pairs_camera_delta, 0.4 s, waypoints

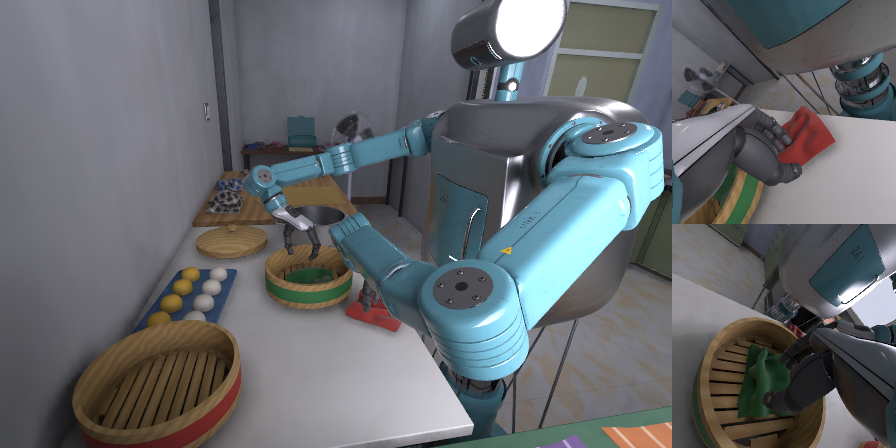R -97 78 904, 0 94 35, 93 13 -35, 52, tips 16 16 124, 21 82 126, 4 83 125. L 78 173 736, -3 93 36, -40 32 -86, 32, tips 15 -23 124, 21 -70 125, 4 -70 125. Base. Camera 1274, 3 -93 -36

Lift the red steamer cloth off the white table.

R: position x=-14 y=-36 z=-15 rotation rx=-1.2 ry=+23.5 rz=+8.6 grip=+7 thumb thumb_x=-1 thumb_y=-6 thumb_z=+0 index index_x=+0 index_y=+1 index_z=-1 middle middle_x=+0 middle_y=+0 middle_z=+0 | L: position x=+0 y=+0 z=+0 rotation rx=+0.0 ry=-0.1 rz=+0.0 grip=+1 thumb thumb_x=+0 thumb_y=+0 thumb_z=+0 index index_x=+0 index_y=+0 index_z=+0 middle middle_x=+0 middle_y=+0 middle_z=+0 | base forward=+0 left=+0 turn_left=+0.0
